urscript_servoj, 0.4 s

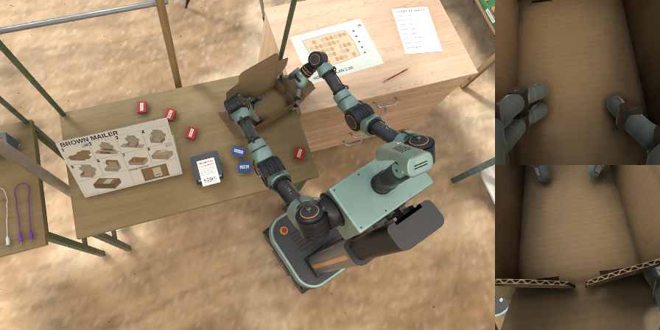R joints 49 2 48 43 -96 6, 647 -106 26, 0 66 -75, 100 -4 -3, 126, tips 0 -85 138, 12 84 139, -12 77 143. L joints 48 -7 51 29 -95 1, 644 47 23, 1 -55 -84, -99 11 -8, 61, tips 0 39 145, 12 -38 146, -12 -39 147. Torso joints 695. Base. Camera 40 595 1601, 24 -22 -95, -54 -84 6
servoj([0.8487, 0.0385, 0.8418, 0.7472, -1.6767, 0.1106]) # right
rq_move(0) # right
set_thumb([0.000, -0.085, 0.138]) # right
set_index([0.012, 0.084, 0.139]) # right
set_middle([-0.012, 0.077, 0.143]) # right
servoj([0.8446, -0.1142, 0.8917, 0.5028, -1.6662, 0.0164]) # left
rq_move(132) # left
set_thumb([0.000, 0.039, 0.145]) # left
set_index([0.012, -0.038, 0.146]) # left
set_middle([-0.012, -0.039, 0.147]) # left
set_torso([0.695])
set_base([0.000, 0.000, 0.0000])

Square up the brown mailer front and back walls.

servoj([0.8548, 0.0293, 0.8237, 0.7404, -1.6728, 0.1058]) # right
set_thumb([0.000, -0.074, 0.144]) # right
set_index([0.012, 0.067, 0.148]) # right
set_middle([-0.012, 0.062, 0.149]) # right
servoj([0.8225, -0.1152, 0.8831, 0.4957, -1.6236, -0.0038]) # left
rq_move(163) # left
set_thumb([0.000, 0.035, 0.146]) # left
set_index([0.012, -0.038, 0.147]) # left
set_middle([-0.012, -0.036, 0.147]) # left
set_torso([0.693])
set_base([0.000, 0.000, 0.0001])
